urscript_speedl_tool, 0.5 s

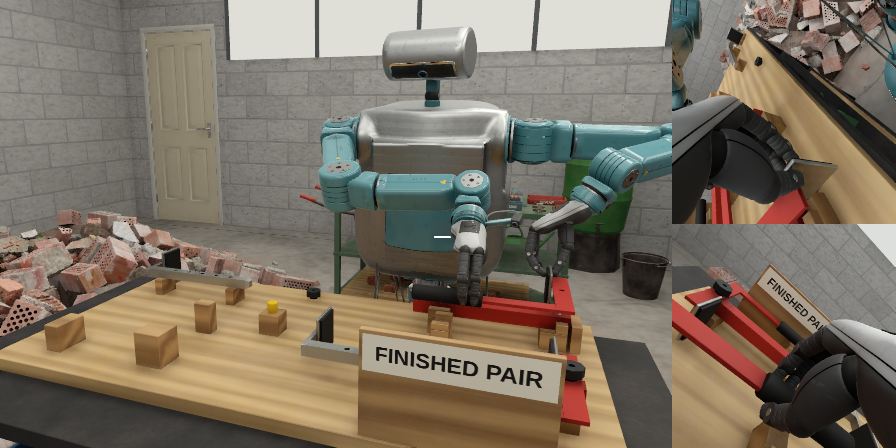R 233 313 845, -6 96 -28, -33 -29 -90, 23, tips 15 28 124, 21 66 125, 4 67 125. L 415 303 964, -7 96 -28, 94 -3 -33, 5, tips 15 -37 124, 21 -57 125, 4 -57 125. Base. Camera 1222, 0 22 98, 100 0 0

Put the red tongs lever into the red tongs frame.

speedl(in_tool([0.000, -0.006, 0.016, 0.00, 0.00, 0.00]), a=5) # right
rq_move(233) # right
set_thumb([0.000, 0.000, 0.000]) # right
set_index([0.000, 0.000, 0.000]) # right
set_middle([0.000, 0.000, 0.000]) # right
speedl(in_tool([0.005, 0.000, 0.018, 0.00, -0.01, 0.00]), a=5) # left
rq_move(255) # left
set_thumb([0.000, 0.000, 0.000]) # left
set_index([0.000, 0.000, 0.000]) # left
set_middle([0.000, 0.000, 0.000]) # left
set_base([0.000, 0.000, 0.000])
